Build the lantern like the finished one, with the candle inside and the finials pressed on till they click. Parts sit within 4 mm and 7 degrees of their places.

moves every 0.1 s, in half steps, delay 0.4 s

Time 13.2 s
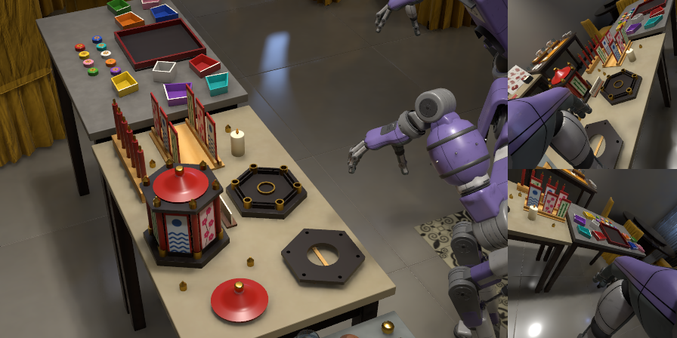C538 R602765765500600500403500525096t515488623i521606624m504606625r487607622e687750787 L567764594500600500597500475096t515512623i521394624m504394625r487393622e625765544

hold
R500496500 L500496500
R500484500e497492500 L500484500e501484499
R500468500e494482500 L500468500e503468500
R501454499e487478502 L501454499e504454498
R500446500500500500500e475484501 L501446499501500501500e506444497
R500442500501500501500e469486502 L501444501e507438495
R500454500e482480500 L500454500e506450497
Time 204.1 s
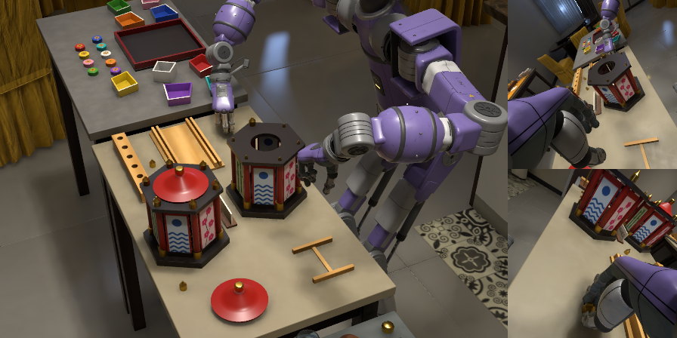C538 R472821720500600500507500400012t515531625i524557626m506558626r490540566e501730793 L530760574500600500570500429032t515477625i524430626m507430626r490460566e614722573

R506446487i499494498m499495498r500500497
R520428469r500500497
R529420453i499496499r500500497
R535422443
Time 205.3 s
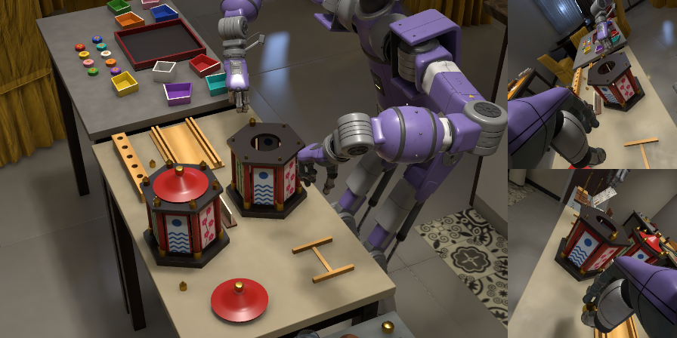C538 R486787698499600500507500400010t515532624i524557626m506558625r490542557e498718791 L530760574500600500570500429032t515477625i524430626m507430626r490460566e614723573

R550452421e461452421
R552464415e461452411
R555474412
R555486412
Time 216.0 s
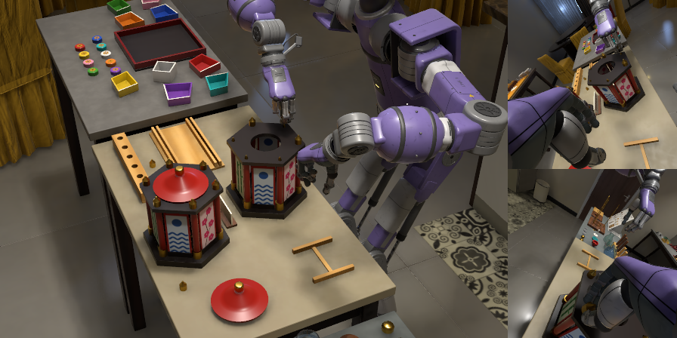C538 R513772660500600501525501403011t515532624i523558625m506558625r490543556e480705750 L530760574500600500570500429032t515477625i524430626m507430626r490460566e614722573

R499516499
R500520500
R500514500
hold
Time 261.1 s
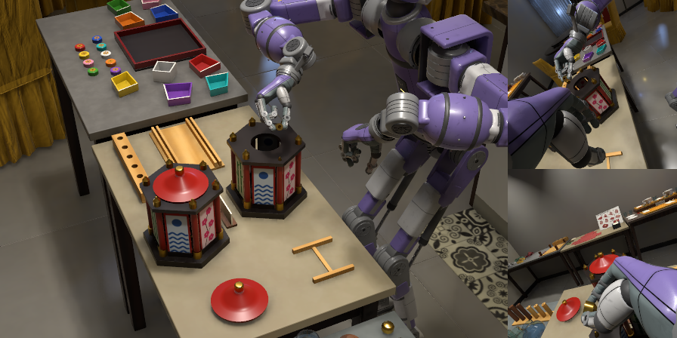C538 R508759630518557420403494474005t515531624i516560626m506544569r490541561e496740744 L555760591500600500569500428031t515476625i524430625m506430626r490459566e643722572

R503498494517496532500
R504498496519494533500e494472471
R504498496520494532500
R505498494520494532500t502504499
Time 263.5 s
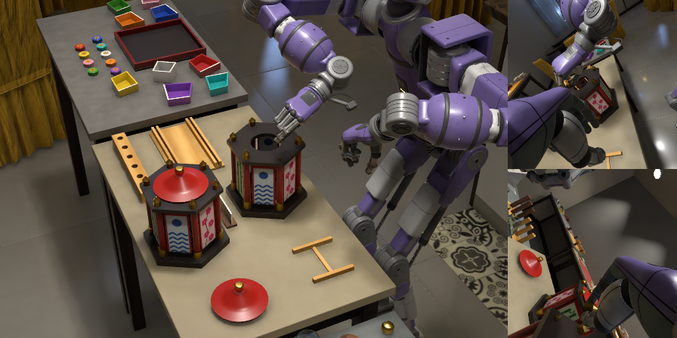C538 R509765625434574486468456416005t516531624i516559626m506544569r490541561e500710703 L555760591500600500569500428031t515476625i524430625m506430626r490459566e643721572

R504516493529496521500e514518470
R503524494529498518500e507536474
R503514494525498517500e507530480
R503514497520498513500e505524486
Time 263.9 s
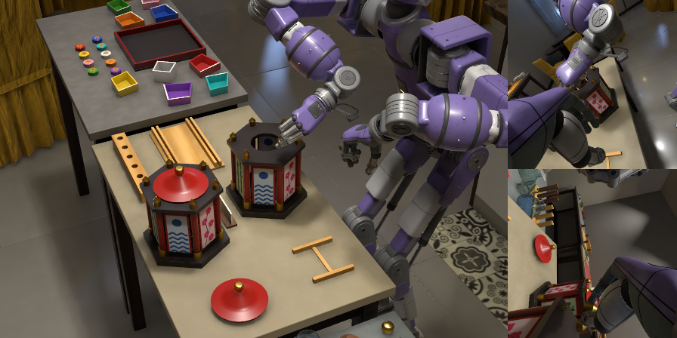C538 R510768624421562500478473406005t516531624i516559626m506544569r490541561e506707692 L555759591500600500569500428031t515476625i524430625m506430626r490459566e643721572

R503510497518500510500e506518487
R501510499513500506500e502520491
R500504497507500504500e501514496
R500504500503500503500e497510500
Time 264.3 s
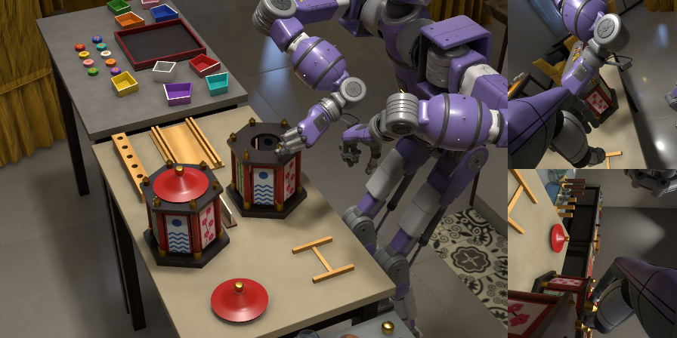C538 R510772623414550510483490402005t516531624i516559626m506544569r490541561e508713687 L555760591500600500569500428031t515476625i524430625m506430626r490459566e643722572

hold
hold
hold
R500506497
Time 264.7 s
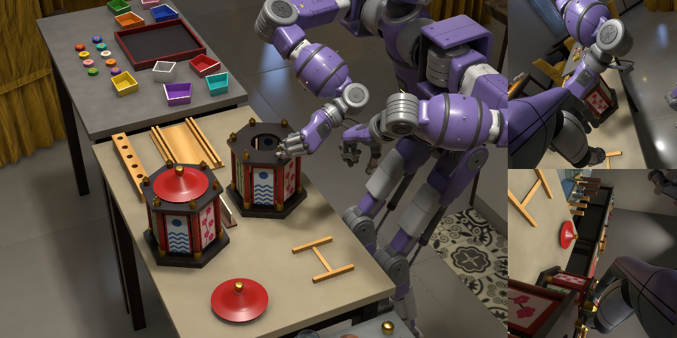C538 R510773623412545514483497402005t516531624i516559626m506544569r490541561e508717686 L555760591500600500569500428031t515476625i524430625m506430626r490459566e643722572

R500510494e499520501
R500512494e496528504
R499512499e495526506
R500514500e496528504
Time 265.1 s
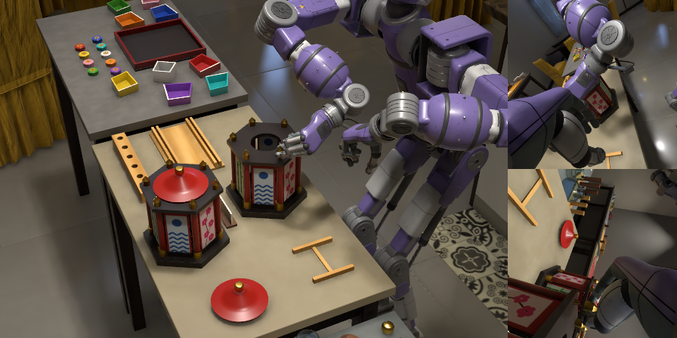C538 R510773623411544514483497401005t516531624i516559626m506544569r490541561e508717686 L555760591500600500569500428031t515476625i524430625m506430626r490459566e643722572

R500512500e496524504
R500508500
hold
R500500500
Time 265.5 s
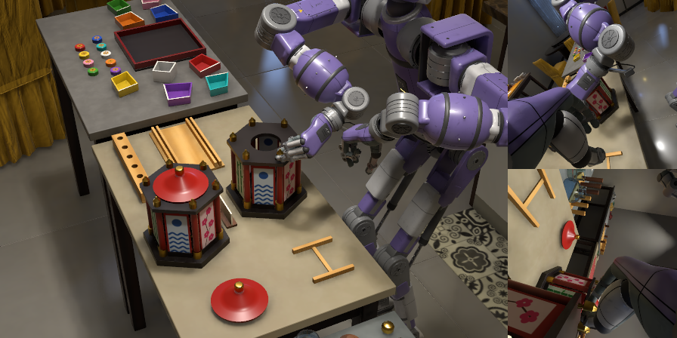C538 R510776622411544514483497401005t516531624i516559626m506544569r490541561e507723687 L555760591500600500569500428031t515476625i524430625m506430626r490459566e643722572

hold
hold
Rt500502500i500498500
Rt501500500i500499500
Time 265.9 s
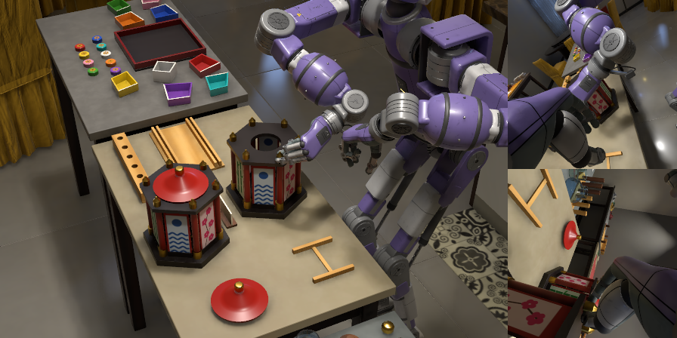C538 R510777622411544514483497402005t516531624i516559626m506544569r490541561e507725687 L555760591500600500569500428031t515476625i524430625m506430626r490459566e643722572

Rt500499500i500501500
Rt500498500i500502500
Rt500498500i500503500
Rt500497500i500503500
Rt500494500i500509500m500500502r500500502
Ri499508500r500499504
Rt499497500m500500502
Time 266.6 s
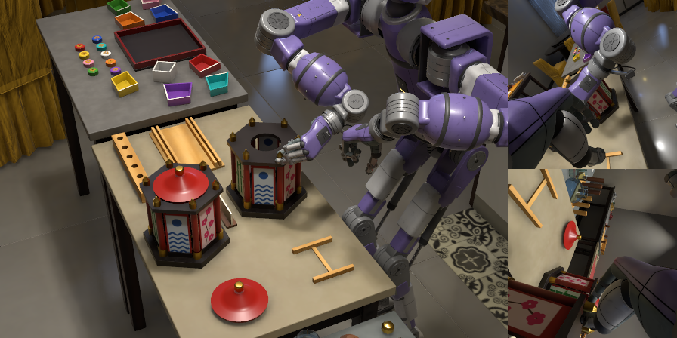C538 R510777622411544514483497401008t516529624i516561626m506544569r490541561e507725687 L555760591500600500569500428031t515476625i524430625m506430626r490459566e643722572

Rm500500502r500500503
Rm500500502
Rm500500502r500500501
R501488501m500500502e497504506
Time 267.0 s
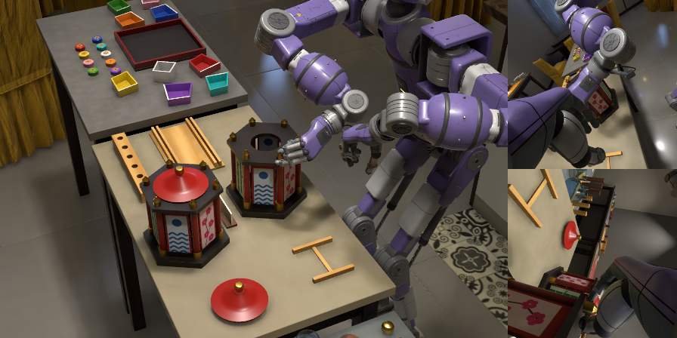C538 R510777622411544514483497401018t515524624i515570626m506544570r490540564e507725687 L555760591500600500569500428031t515476625i524430625m506430626r490459566e643722572

R501468501e491502513
R491452516501500493500e476492535
R475444545502498483500e458476573
R460452574502496474500e448468612
R451470593500496467500e449474640
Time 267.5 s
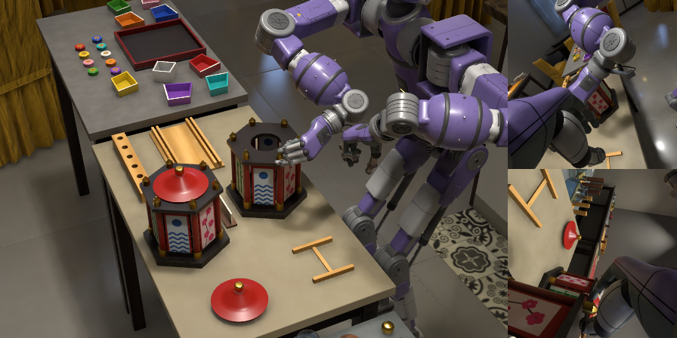C538 R510776623411544514483497401019t515523624i515571626m507543573r490540566e506725688 L555760591500600500569500428031t515476625i524430625m506430626r490459566e643721572

R449486602501496463500e457484661
R447488603502494462500e475486674
R449488602501494463500e496488674
R447488600501496463500e516492671
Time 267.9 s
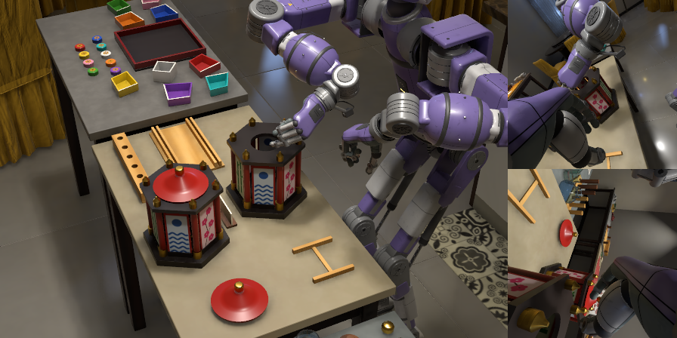C538 R505766633418556512485500401019t515523624i515571626m507543574r490540566e497720709 L555760591500600500569500428031t515476625i524430625m506430626r490459566e643721572

R444488603499494462500e537492665
R447490600498494463500
R444490603499494462500
R446490602499494462500
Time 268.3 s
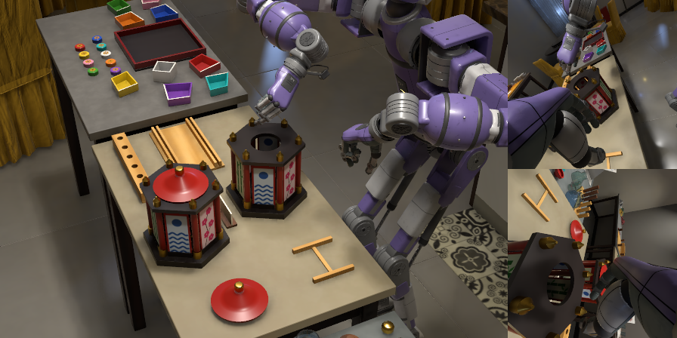C538 R496764652433574510489504401019t515523624i515571626m507543574r490540566e494718737 L555760591500600500569500428031t515476625i524430625m506430626r490459566e643722572

R446490602497492462500
R446492602497492462500
R446492602497492462500
R447492600497492465500
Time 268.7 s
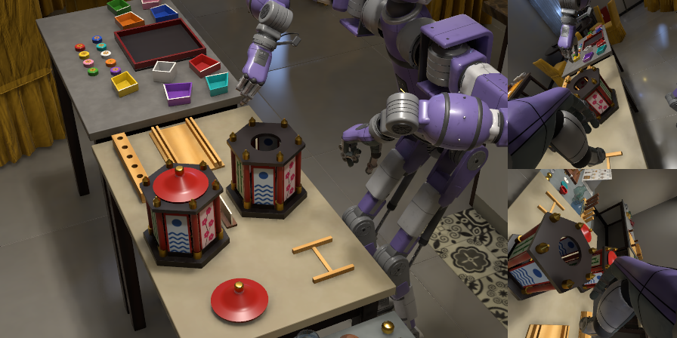C538 R484762676458591507496506400019t515523624i515571626m507543574r490540566e506717774 L556760591500600500569500428031t515476625i524430625m506430626r490459566e643722572

R453492587496492469500
R464494567496492475500e500498500
R479498541499494483500
R492500517
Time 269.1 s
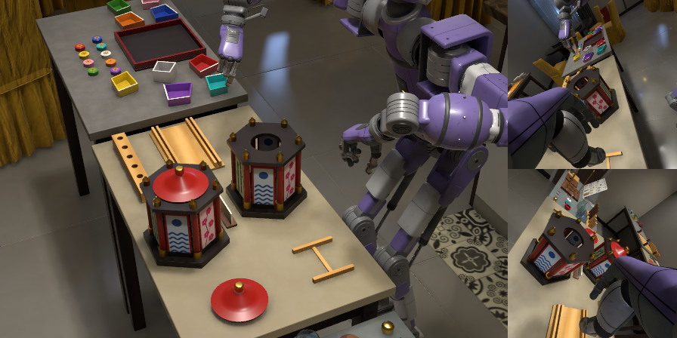C538 R473761698484599502503503400019t515523624i515571626m507543574r490540566e514720785 L556760591500600500569500428031t515476625i524430625m506430626r490459566e643722572

hold
hold
hold
Lt505498500i500496500m500499500
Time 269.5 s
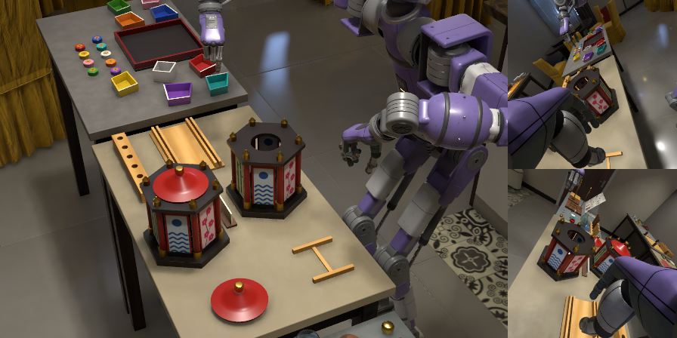C538 R467760710500600499507499400019t515523624i515571626m507543574r490540566e514720785 L555760591500600500569500428031t515476625i524430625m506430626r490459566e643721572

Lt529485497i501477500m500488503r500501507
Lt548465485i502454493m500465503r499492534
Lt545448468i502438476m499437490r495451553
Lt519441457m498439480r493406530
